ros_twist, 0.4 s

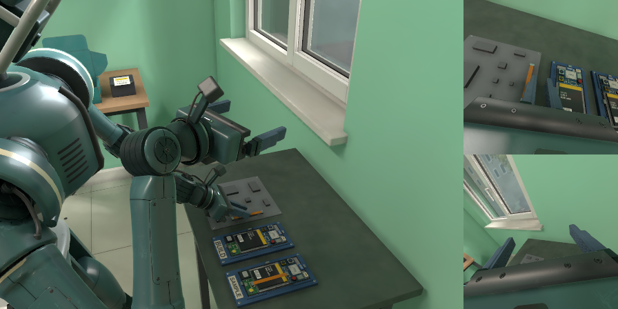R 436 -111 470, 78 60 -16, 59 -80 -12, 110. L 481 150 47, 80 9 -59, 11 -99 1, 17. Base. Camera 299 -669 757, 15 84 -53, 98 -20 -3

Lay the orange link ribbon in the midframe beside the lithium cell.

right_twist: {linear: {x: 0.000, y: 0.000, z: 0.000}, angular: {x: 0.00, y: 0.00, z: 0.00}}
right_gripper: {position: 0.110}
left_twist: {linear: {x: 0.027, y: 0.058, z: -0.028}, angular: {x: 0.00, y: 0.00, z: 0.00}}
left_gripper: {position: 0.017}
cmd_vel: {linear: {x: 0.000, y: 0.000}, angular: {z: 0.000}}
